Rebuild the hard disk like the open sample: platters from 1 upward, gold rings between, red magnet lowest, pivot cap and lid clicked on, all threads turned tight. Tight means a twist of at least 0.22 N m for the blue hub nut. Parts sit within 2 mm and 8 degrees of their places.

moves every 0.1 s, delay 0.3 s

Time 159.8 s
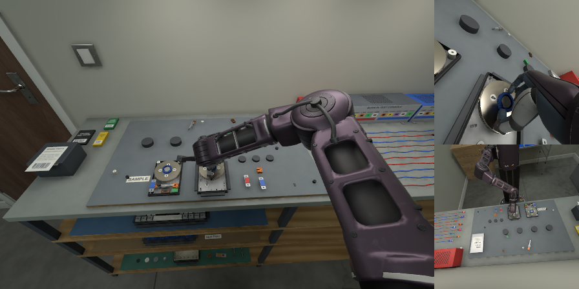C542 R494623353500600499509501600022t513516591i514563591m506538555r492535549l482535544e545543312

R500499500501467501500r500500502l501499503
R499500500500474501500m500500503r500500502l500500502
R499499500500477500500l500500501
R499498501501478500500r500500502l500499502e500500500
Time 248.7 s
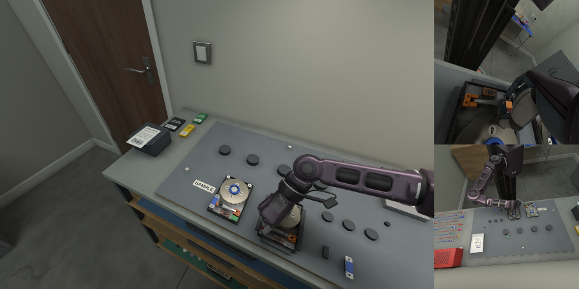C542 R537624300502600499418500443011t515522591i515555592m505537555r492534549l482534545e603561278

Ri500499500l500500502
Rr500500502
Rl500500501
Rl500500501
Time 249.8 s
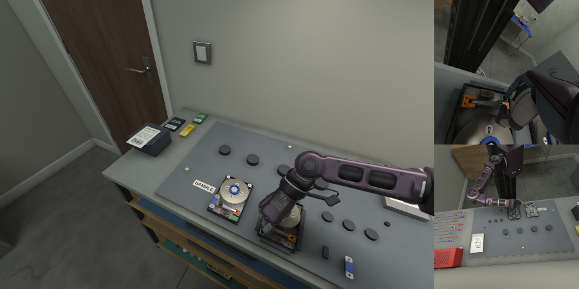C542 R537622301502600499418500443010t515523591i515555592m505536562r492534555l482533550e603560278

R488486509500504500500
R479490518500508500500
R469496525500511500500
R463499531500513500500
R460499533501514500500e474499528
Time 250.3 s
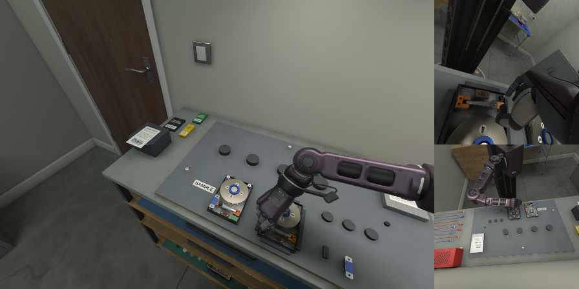C542 R534618304501600499415500447009t515524591i515555592m505536562r492534555l482533550e601560282

R459500534501514500500e472498527
R459500535501515500500e469500526
R459500534501515500500e469500523
R459499534501515500500e468500521
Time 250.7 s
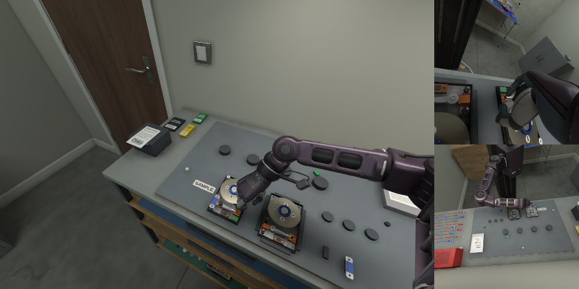C542 R518617317501600498407501464009t515524591i515555592m505536562r492534555l482533550e589560294

R459499535501515500500e465500520
R459500534502515501500e464498518
R459500534502515500500e460499517
R459500534501515500500e457502515
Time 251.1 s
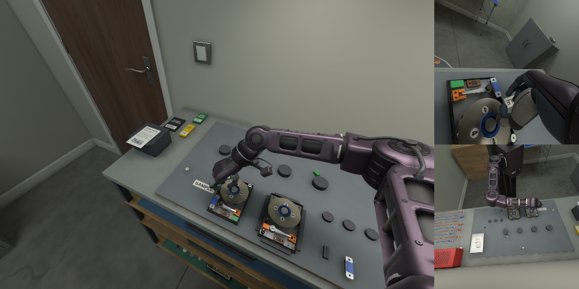C542 R503618330501600498402501482009t515524591i515555592m505536562r492534555l482533550e578560302

R460499533501515500500e457501512
R463501531502514500500e458501509
R472507524502510500500e465505505
R481512516501507500500
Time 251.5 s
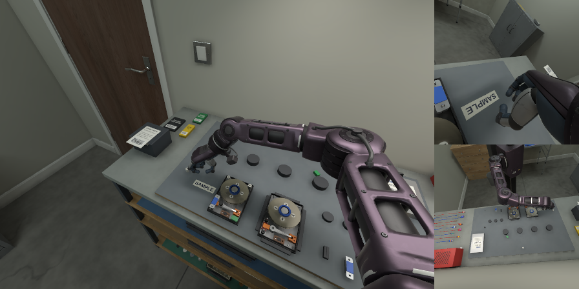C542 R483618347500600498400501507009t515524591i515555592m505536562r492534555l482533550e556560311

R490509508501504500500
hold
hold
hold
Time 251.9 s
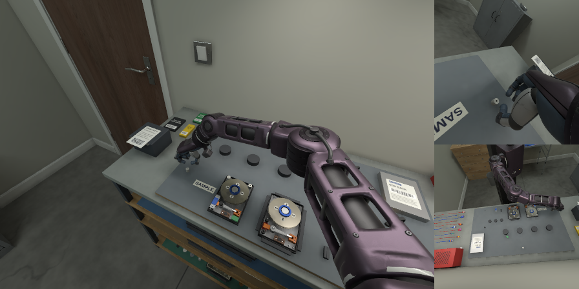C542 R473621357500600499402501521009t515524591i515555592m505536562r492534555l482533550e544563312

R499504496
R498508492501500500500
R499509493
R500508496
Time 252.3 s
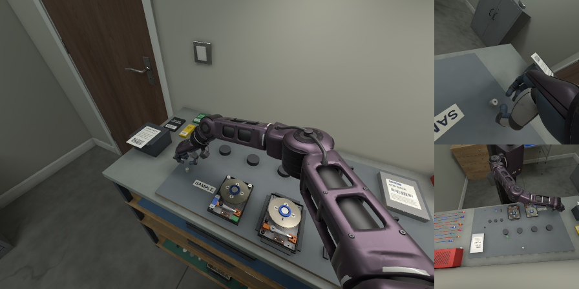C542 R473621357500600499402500521009t515524591i515555592m505536562r492534555l482533550e544563312

R499507498
R499505499
hold
hold
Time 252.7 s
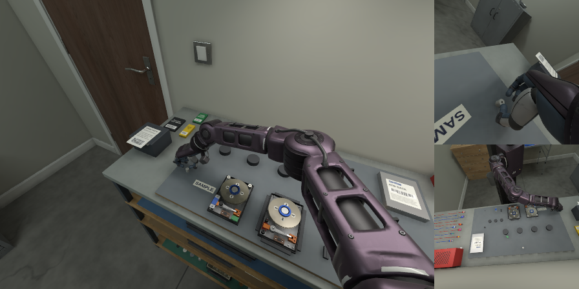C542 R472625355500600500402500521009t515524591i515555592m505536562r492534555l482533550e545565312

hold
hold
Rt500504500i500494500
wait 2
Rt500502500i501494500
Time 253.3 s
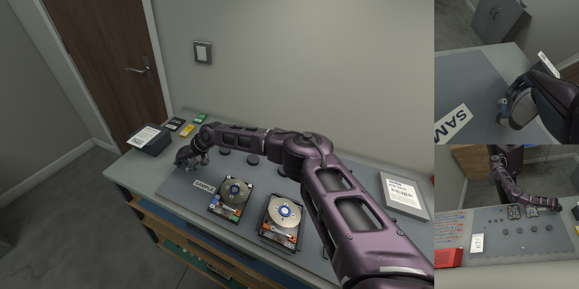C542 R472626355500600500402500521009t515524591i515555592m505536562r492534555l482533550e545565312

Ri501494500
Rt500502500
Rt500500499i500498498
Rt501503497i501497496m500500498r499500499l500500499
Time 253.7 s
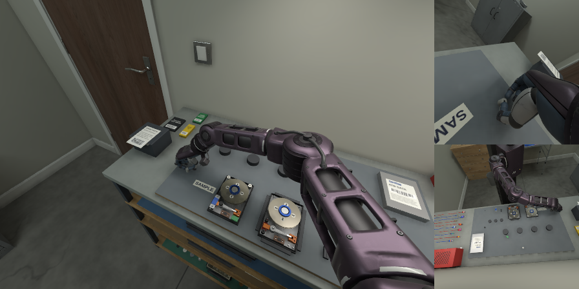C542 R472626355500600500402500521002t515528591i515548593m505536562r492534555l482533550e545565312

Rt501504497m500500497r500500497l501500498
Rt501507497i501495498
R499498498m500500497l501500498
R500490498t500506498m500500497r500500498l500500498
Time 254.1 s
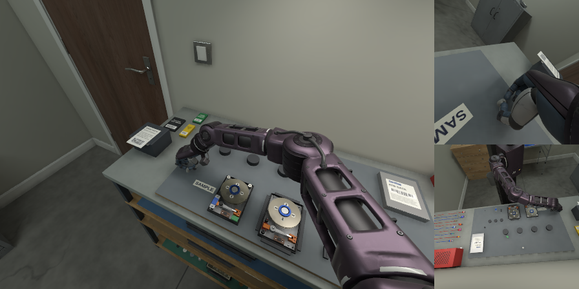C542 R472626355500600500402500521002t515527590i516546591m505537561r492534554l482533550e545565312

R504481498500501500500i501494497r500500498l500500498
R516478493500502500500
R529480487500503500500m500500497r500500498l500500498e537480496
R540489483500504500500e544481492
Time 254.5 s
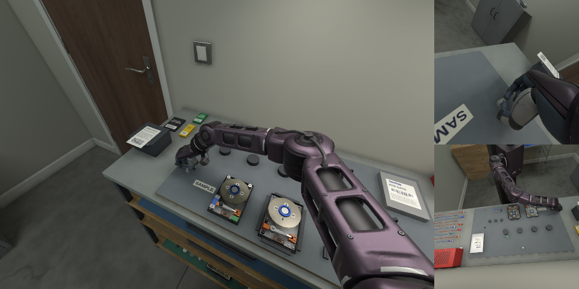C542 R473623355500600500402500521001t515528590i516547593m505537557r492534551l483533547e547563312

R546496481499505500500e548488487
R548499481499505500500m500501498r499501498l500501499e548491483
R548500481500505500500e547493479
R548500480500505500500e546496476
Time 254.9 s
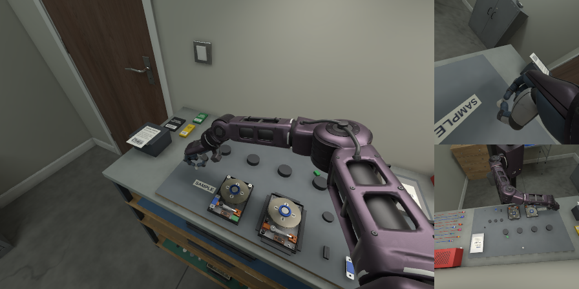C542 R487617349500600501404500527001t515528590i516547593m505537554r492533549l482533545e565555308

R548500480499505500500e543497473
R548500481499505500500r500501499l500501499
R547500481500505499500
R547500480500505499500
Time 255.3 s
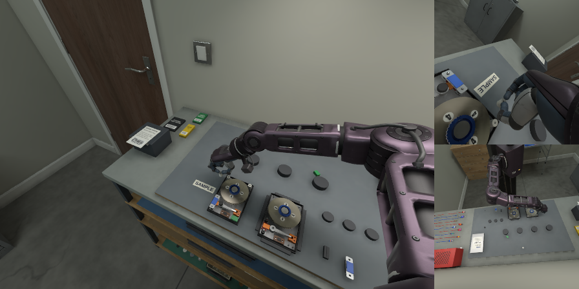C542 R508617341500600501406499534002t515528590i516547593m505538553r491534548l482534544e585553298

R548499481499505499500
R545500482499504500500
R540503484500504500500
R528509489
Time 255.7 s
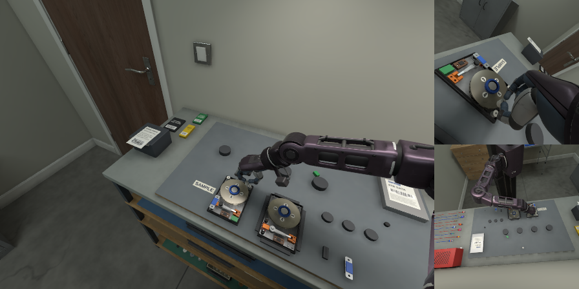C542 R529618333500600501409500541002t515528590i516547593m505538553r492535547l482535543e601554282

R515513493499501499500
R506510497499501499500
hold
hold
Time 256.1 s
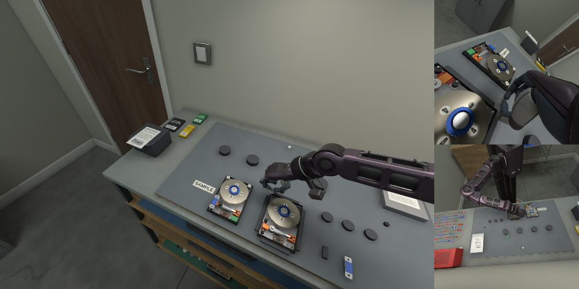C542 R543619327499600501411499546002t515528590i516547593m505538553r492535547l482535543e607555272

hold
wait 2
R499500500501500503500
R499499500502500505500
R500499500502500506500
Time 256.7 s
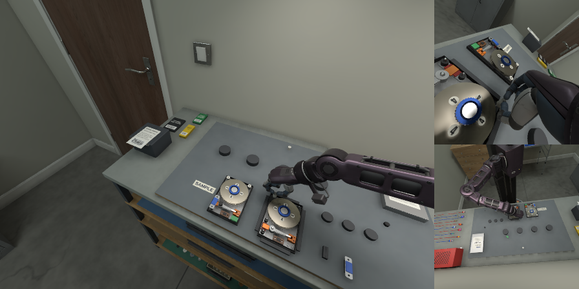C542 R545622326500600500411500546002t515528590i516547593m505538553r492535547l482535543e607556271

R500500500502500506500
R500501500
R499502500
hold
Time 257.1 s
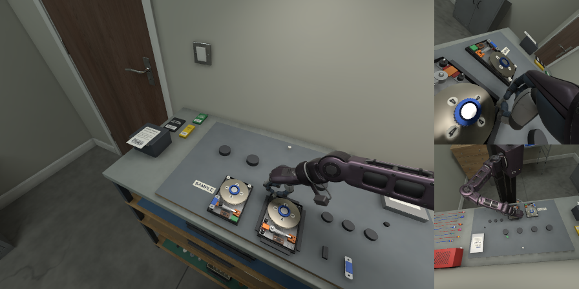C542 R545622327493600502412493546002t515528590i516547593m505538553r492535547l482535543e609557269

R499501500
R499501499
R499501499
R499501499
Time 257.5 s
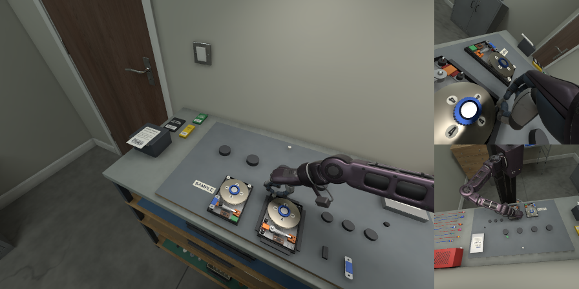C542 R545623327491600503412491546002t515528590i516547593m505538553r492535547l482535543e609558269

R499502500
R499503500t502506498r500501500
R499504499
R499504499
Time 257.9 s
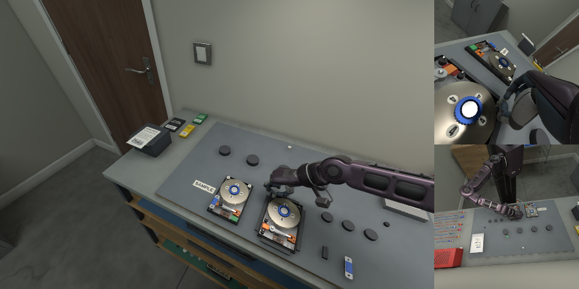C542 R545623327491600503412491546002t515528590i516547593m505538553r492535547l482535543e608558269

R499504500
hold
hold
hold
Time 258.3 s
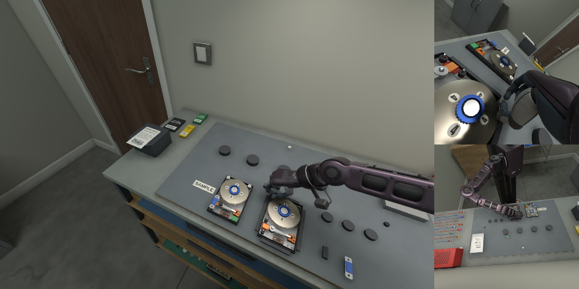C542 R545625327491600503412491546001t516528591i516546592m505538553r492536547l482535543e608559269

R499499499t500503499i500497498
Rt501500500i500499500e500496501
R499498499t500498500i500502500
R499496500t500495500i500505500
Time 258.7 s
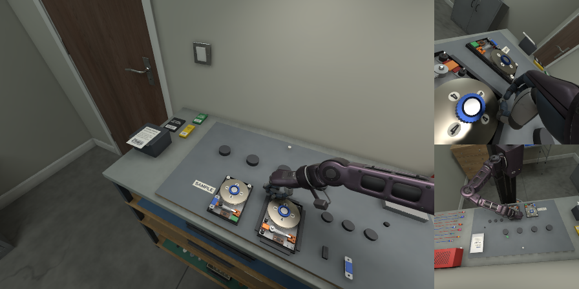C542 R545625327491600503412491546001t516528591i516546592m505538553r492536547l482535543e608559269

R500488501500501500500t499494500i499509500m500499502r500500501l500500501
R503481506500504500500t499498500i499507500m500500505r500499504l500499503
R511483520500511499500i499504499m500500505r500499503l500499502
R518490535499518499500m500500505r500498505l501499504
